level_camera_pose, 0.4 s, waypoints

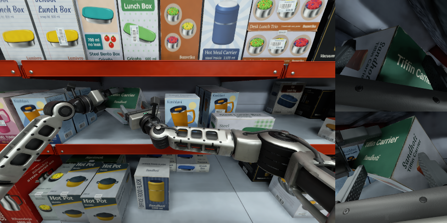R -144 144 464, -59 -22 78, 80 0 60, 85. L -250 115 527, 42 -2 91, 76 -54 -37, 110. Camera 1366, 0 34 94, 100 0 0
R464536366441478578580500560085 L437529382542498591576446463110

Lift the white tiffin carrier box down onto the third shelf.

R463536367441478578580500560085 L438529382542498591576446464110
